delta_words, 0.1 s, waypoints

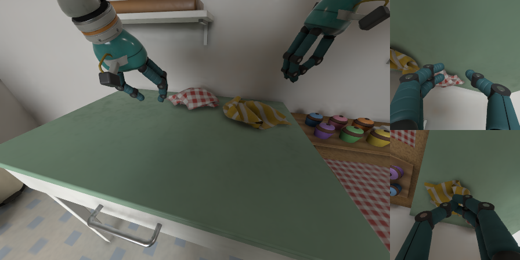R 252 79 353, -14 98 14, -96 -10 -26, 0, tips 0 -2 143, 12 3 145, -12 2 145. L -118 123 329, 16 87 47, -99 14 9, 40, tips 0 29 146, 12 -28 147, -12 -28 147. Base. Head 0 36. Camera 1061, 0 58 81, 100 0 0

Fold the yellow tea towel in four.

R right 20 down 25 away 10 ccw 15 tipright 3t500497501i500505502m500503501 L up 1 tipaway 0 close 1t500500500i500500500m500500500 B500500499 E499501
